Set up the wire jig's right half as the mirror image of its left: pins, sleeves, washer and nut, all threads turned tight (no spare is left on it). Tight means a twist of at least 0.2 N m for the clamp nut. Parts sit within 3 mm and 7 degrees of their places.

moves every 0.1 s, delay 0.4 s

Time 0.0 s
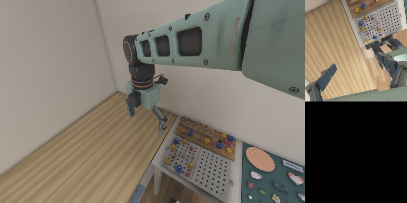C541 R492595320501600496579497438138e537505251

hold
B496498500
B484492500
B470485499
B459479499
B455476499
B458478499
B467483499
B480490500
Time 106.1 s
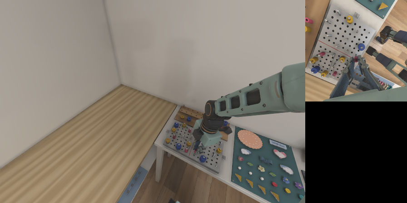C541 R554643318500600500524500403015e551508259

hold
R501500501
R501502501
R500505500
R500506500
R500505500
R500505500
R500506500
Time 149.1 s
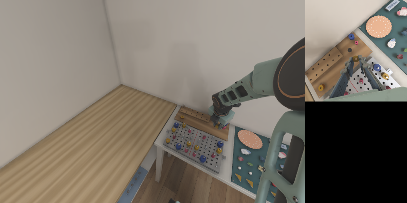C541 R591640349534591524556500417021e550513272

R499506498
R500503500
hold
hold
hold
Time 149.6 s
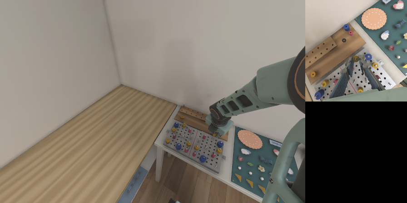C541 R586643341533591524560500420021e547512270

R500501501
R500503501
R500504500
R500505500
R500506500
R500506500
R500506500
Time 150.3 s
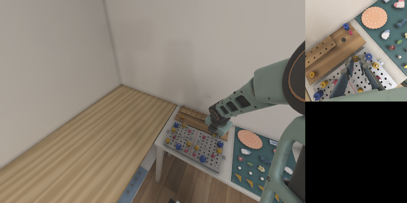C541 R586644341533591524560500420021e547513271

R500506500
R500506500
R500505500
R500505500
R500506500
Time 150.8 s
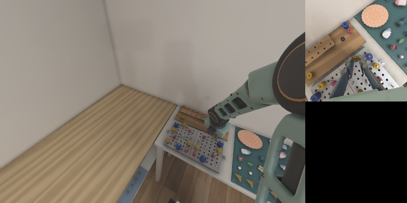C541 R586648341533591524560500420021e546514273

R500506500
R500506500
R500506499
R500505500
hold
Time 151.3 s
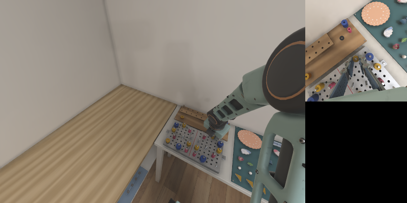C541 R586651341533591524560500420021e546516276

R500501500
hold
hold
R500501500500499500513
hold
R500501500500500500500
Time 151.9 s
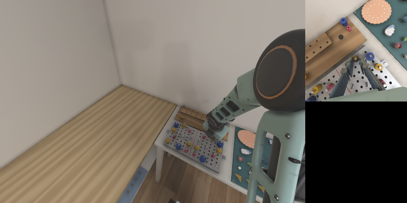C541 R586653341533591524560500420021e545517278

hold
hold
hold
R500488500
R502478503498498501500
R509477514496493504500
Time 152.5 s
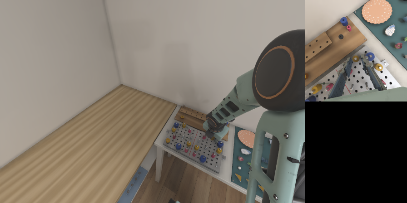C541 R586653341533591525560500420034e545517278

R517483526494490506500
R521490532493488507500
R521495533493487507500
R522500533493487507500e543525517
R522504533493488507500
